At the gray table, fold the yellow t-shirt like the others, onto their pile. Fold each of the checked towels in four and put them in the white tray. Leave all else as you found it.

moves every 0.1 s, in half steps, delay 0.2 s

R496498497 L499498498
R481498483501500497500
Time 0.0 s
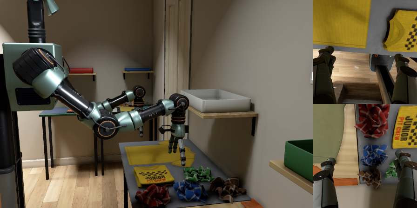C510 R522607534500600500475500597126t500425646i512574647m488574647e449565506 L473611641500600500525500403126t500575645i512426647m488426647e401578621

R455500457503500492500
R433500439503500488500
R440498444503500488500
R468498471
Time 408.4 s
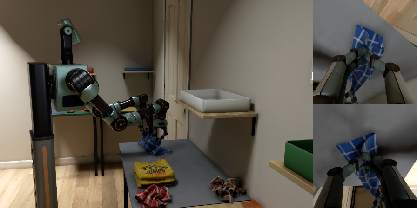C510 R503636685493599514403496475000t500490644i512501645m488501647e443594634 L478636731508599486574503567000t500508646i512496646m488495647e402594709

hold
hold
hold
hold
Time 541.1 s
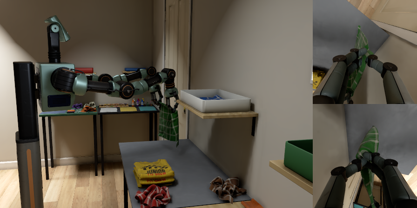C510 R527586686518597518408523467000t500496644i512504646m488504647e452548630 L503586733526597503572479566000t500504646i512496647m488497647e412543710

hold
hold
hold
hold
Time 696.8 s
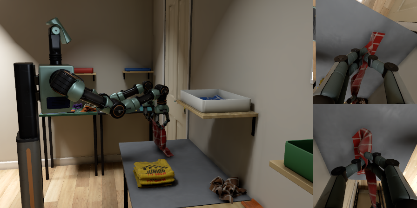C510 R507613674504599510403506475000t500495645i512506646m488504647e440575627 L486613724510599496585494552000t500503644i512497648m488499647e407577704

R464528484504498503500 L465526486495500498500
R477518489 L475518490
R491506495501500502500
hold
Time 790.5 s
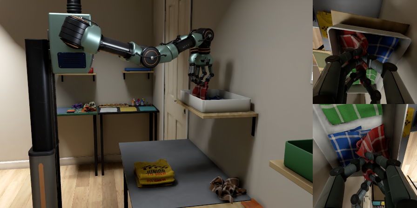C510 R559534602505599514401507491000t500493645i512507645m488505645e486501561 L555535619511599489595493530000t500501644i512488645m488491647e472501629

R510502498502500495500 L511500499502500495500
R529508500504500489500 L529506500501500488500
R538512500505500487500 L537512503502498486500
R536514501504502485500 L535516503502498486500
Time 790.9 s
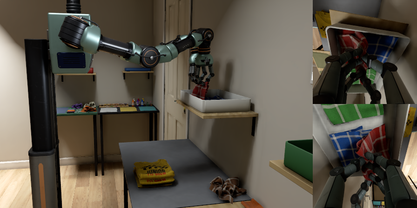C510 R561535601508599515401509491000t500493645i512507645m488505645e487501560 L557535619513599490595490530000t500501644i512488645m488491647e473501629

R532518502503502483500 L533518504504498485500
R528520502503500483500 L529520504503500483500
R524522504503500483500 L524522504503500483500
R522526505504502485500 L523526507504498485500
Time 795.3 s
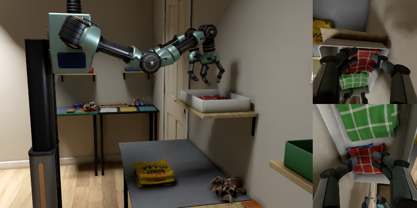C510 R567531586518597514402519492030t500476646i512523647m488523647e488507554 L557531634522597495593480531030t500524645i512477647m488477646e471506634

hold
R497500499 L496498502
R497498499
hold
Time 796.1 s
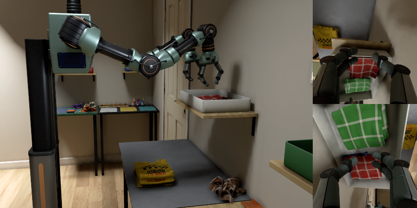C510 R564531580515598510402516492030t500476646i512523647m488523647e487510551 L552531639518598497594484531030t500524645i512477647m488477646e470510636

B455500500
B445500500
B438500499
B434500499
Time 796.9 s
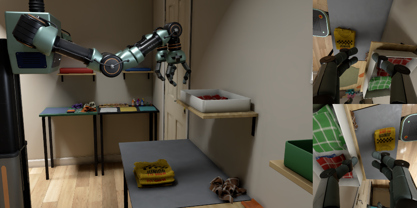C510 R522531571516598511402517492030t500476646i512523647m488523647e449510544 L510531630518598497594483531030t500524645i512477647m488477646e432510628

B467500500
B480500500
L504502500
hold
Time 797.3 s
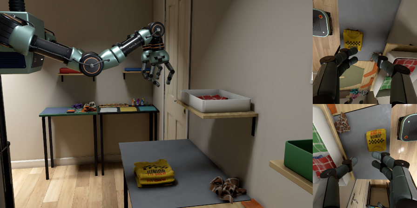C510 R505531568516598510402517492030t500476646i512523647m488523647e430510540 L493531626518598497594483531030t500524645i512477647m488477646e413509625

hold
hold
hold
hold
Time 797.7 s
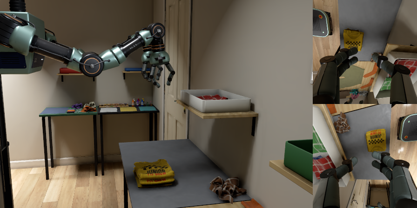C510 R507532568515598510402516492030t500476646i512523647m488523647e429510539 L495532627518598497594484531030t500524645i512477647m488477646e412509624

hold
hold
hold
hold
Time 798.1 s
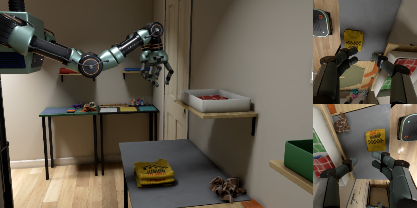C510 R504531568516598510402516492030t500476646i512523647m488523647e428511540 L492531626518598497594483531030t500524645i512477647m488477646e411510624

hold
R495500498 L495500498
R493508499e502508499 L492508497e501508502
R493518499e502518499 L493518499e504518503
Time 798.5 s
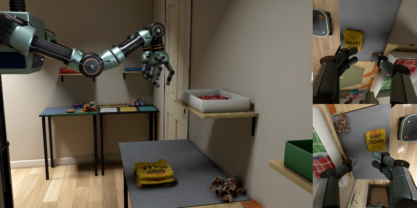C510 R506532568515598510402516492030t500476646i512523647m488523647e428510540 L494532627518598497594484531030t500524645i512477647m488477646e411510624

R496530500e504528500 L496530500e504528503
R498540501e504534498 L498540501e504534503
R500550500e502540499 L500550500e501540502
R497550499e501542497 L498550501e501542502
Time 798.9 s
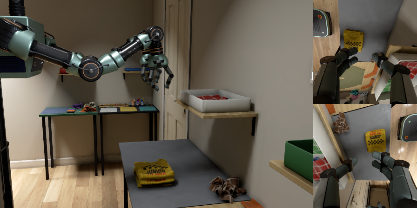C510 R505537568515598510402516492030t500476646i512523647m488523647e428515540 L493537626518598497594484531030t500524645i512477647m488477646e411514624

R495548498e502542499 L496548500e501542502
R495542498e502540499 L495542498e501540502
R496540500e504536498 L495540498e503538501
R497538499e504536498 L497538499e504536503
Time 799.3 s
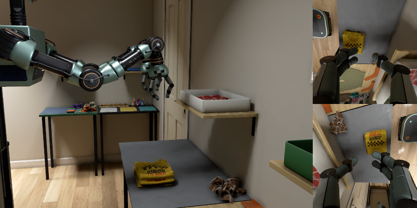C510 R505548568515598510402516492030t500476646i512523647m488523647e428524539 L493547627518598497594484531030t500524645i512477647m488477646e411524624

R498540501e504536498 L498540501e504536503
R497538499e504536498 L498538501e504536503
R497540499e502538499 L497540499e501538502
R497538499e504536498 L497538499e503536501
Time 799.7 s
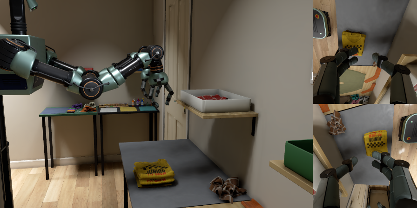C510 R505556568515598510402516492030t500476646i512523647m488523647e428533539 L493556626518598497594484531030t500524645i512477647m488477646e411533624

R496542500e504538498 L495542498e503538501
R496538500e504536498 L496538500e504536503
R497540499e502538499 L497540499e504538503
R497542499e504540498 L497542499e504540503
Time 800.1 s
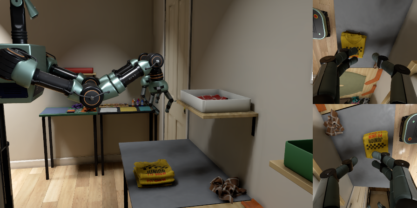C510 R505565568515598510402516492030t500476646i512523647m488523647e428542539 L493565626518598497594484531030t500524645i512477647m488477646e411542624

R497546499e502542499 L497546499e501542502
R497540499e502538499 L497540499e502538504
R497538499e504536498 L496538500e504536503
R496538500e504536498 L496538500e502536504
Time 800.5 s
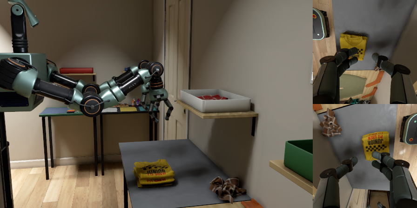C510 R505575568515598510402516492030t500476646i512523647m488523647e428551539 L493574626518598497594484531030t500524645i512477647m488477646e411551624

R496540500e502538499 L496540500e502538504
R497536499e504536498 L498538501e504536503
R497530499e506532499 L498530501e506532504
R497522499e506524499 L497520499e505524502
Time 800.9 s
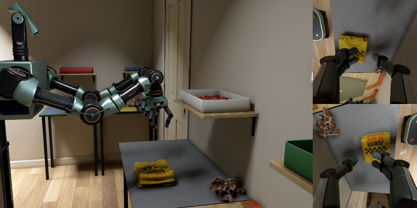C510 R505583568515598510402516492030t500476646i512523647m488523647e428560539 L493583626518598497594484531030t500524645i512477647m488477646e411560624

R497510499 L497508499
hold
hold
R496500500
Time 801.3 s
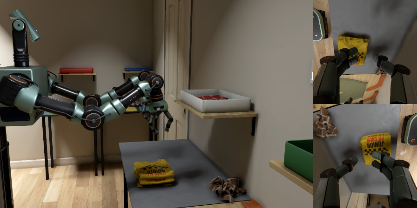C510 R505587568515598510402516492030t500476646i512523647m488523647e429566540 L493587626518598497594484531030t500524645i512477647m488477646e411565624

hold
hold
R500508491502508499500 L495500504
R500522478505520497500 L492502511
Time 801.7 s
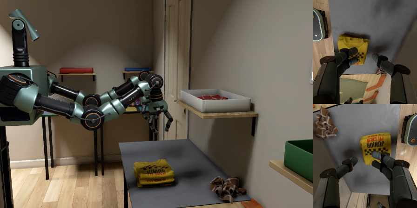C510 R505587568515598510402516492030t500476646i512523647m488523647e428566540 L493587626518598497594484531030t500524645i512477647m488477646e411565624

R502532468509528496500 L488502517
R504534467509532496500 L489502519502500499500
R505534469509532496500 L492502519
R503536470510532498500 L492504519502498499500
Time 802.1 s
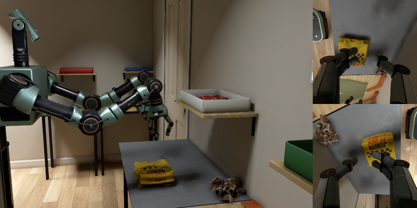C510 R506592563519597512402518507030t500476646i512523647m488523647e427571537 L492587629518598497594484531030t500524645i512477647m488477646e411566625

R502536471509530496500 L490502520
R502534472509530496500 L489502519
R501536473509532496500 L490502520
R500536476509532496500 L490502520503500501500
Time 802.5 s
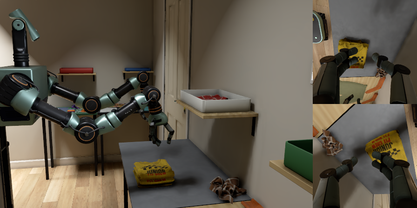C510 R507600557524596514407519530030t500476646i512523647m488523647e424578532 L491588633519598498593483531030t500524645i512477647m488477646e410568627

R499538479509530496500 L490502520
R500538480509530496500 L490502520
R499536483509530496500 L490504520502498499500
R498538486509530496500 L490504520
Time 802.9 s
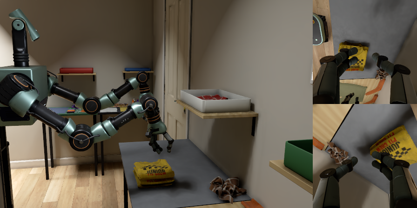C510 R508608552530594514416519551030t500476646i512523647m488523647e420585528 L489589637518598499593483531030t500524645i512477647m488477646e409570629

R495538489511532495500 L488502521
R493538490511532495500 L488502521
R494538492511530495500 L490502520
R495536494509530496500 L490502520502498499500
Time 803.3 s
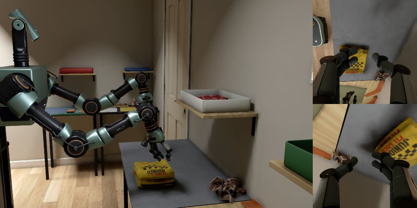C510 R508616549536592513431517570030t500476646i512523647m488523647e415591526 L488590642519598500593482532030t500524645i512477647m488477646e408572632

R495536494509530496500 L492502519
R495536494509530496500 L492502519
R495536494509530496500 L490502520
R493536494509532496500 L489502519502500499500
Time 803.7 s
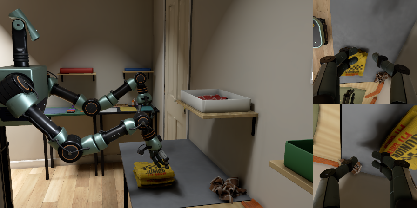C510 R507624548542590511448514585030t500476646i512523647m488523647e410596525 L486591646519598501593482532030t500524645i512477647m488477646e407573634

R494534496509530496500 L491502518
R494534496509530496500 L491502518
R494536496510532498500 L490502520
R493536494510532498500 L490502520503498501500
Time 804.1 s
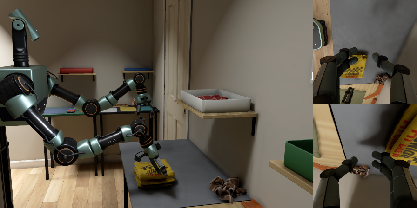C510 R507632547546588507469509595030t500476646i512523647m488523647e405600526 L485592650519598502593481532030t500524645i512477647m488477646e406575637

R494534496509530496500 L492502519
R495534498509530496500 L491502518
R493526499508522498500 L493500512
R496508500504510498500 L496500506
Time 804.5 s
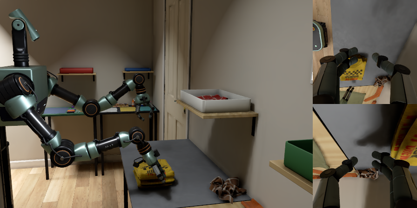C510 R506640546549587502491502600030t500476646i512523647m488523647e401602527 L483593655519598503593481533030t500524645i512477647m488477646e405576639

hold
R499498498 L497498499
hold
B503501500
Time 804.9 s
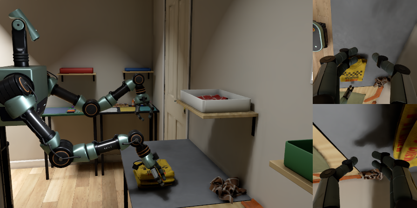C510 R505642546550586501499500600030t500476646i512523647m488523647e399603528 L483593656519598503593481533030t500524645i512477647m488477646e404576641

B511502500
B523504500
B535506500
B545509500
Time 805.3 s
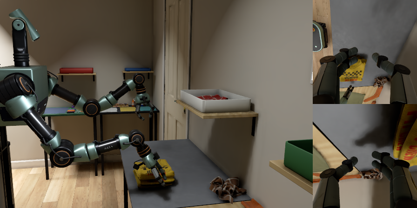C510 R507641547551586501498500600030t500476646i512523647m488523647e400603528 L484592657519598503593481533030t500524645i512477647m488477646e406576641

B552510501
B557511501
L496496500 B557510500
B556510500
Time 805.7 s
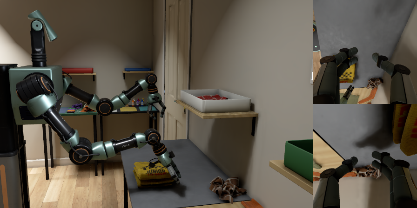C510 R527642555550586501498500600030t500476646i512523647m488523647e418602535 L504593665519598503593481533030t500524645i512477647m488477646e423576648

B552509500
B547509501
B537507500
B528505500
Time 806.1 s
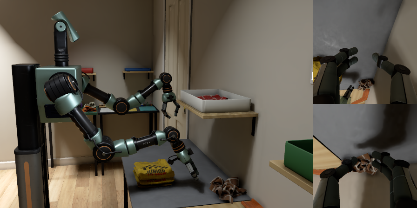C510 R548642563550586501498500600030t500476646i512523647m488523647e439603544 L525593673519598503593481533030t500524645i512477647m488477646e445576657

B516503500
hold
hold
hold
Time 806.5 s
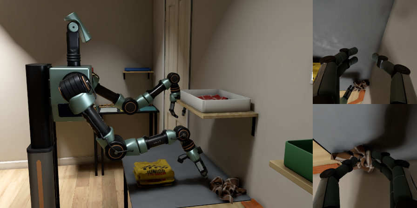C510 R558642568550587501498500600030t500476646i512523647m488523647e451603548 L535593678519598503593482533030t500524645i512477647m488477646e456576662

hold
hold
hold
hold
